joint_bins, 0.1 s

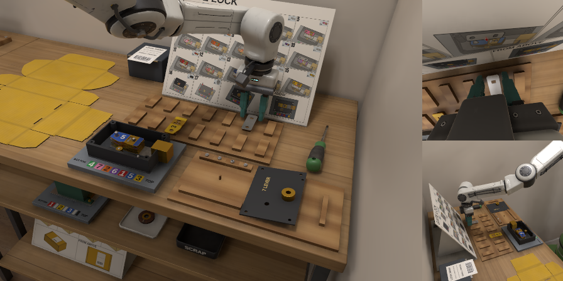R joints -16 54 65 40 -49 -76 -25, 918 -92 880, 0 0 -100, 7 -100 0, 38. Torso joints 609. Base. Camera 155 -299 1368, 74 31 -60, 41 -91 4

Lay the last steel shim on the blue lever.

128 128 128 128 128 128 128 0 128 128 128 128
